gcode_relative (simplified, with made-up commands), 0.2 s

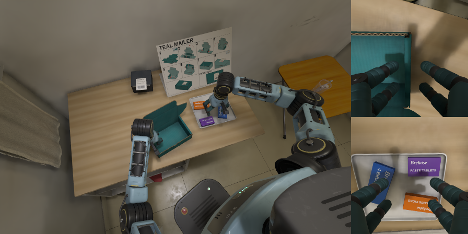R 441 -297 901, 0 1 -100, 38 92 1, 58, tips 18 -37 131, 19 37 131, -19 37 131, -19 -36 131. L 498 65 874, 1 -1 -100, 11 99 -1, 30, tips 19 23 131, 19 -23 131, -19 -23 131, -19 23 131. Base. Camera 225 118 1701, 34 -26 -90, -62 -79 -1

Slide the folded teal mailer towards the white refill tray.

T1 G91 G1 X-3.9 Y-50.0 Z-1.7 A-0.2 B0.3 C-13.1 S60.1
T2 G91 G1 X3.9 Y11.5 Z0.8 A0.2 B-0.1 C-0.7 S30.0
